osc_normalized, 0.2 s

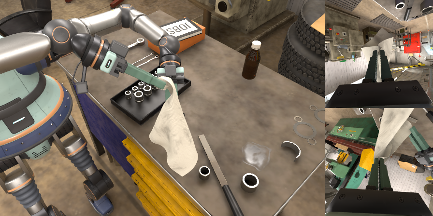R 474 289 1233, 56 62 -56, -83 41 -37, 2. L 441 355 1058, 71 -59 -38, 64 77 0, 8. Camera 843 4 1651, -53 42 -73, 65 76 -4

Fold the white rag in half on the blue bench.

[0.000, 0.000, 0.000, 0.000, 0.000, 0.000, 0.99, -0.011, 0.011, -0.034, 0.000, 0.000, 0.000, 0.78]
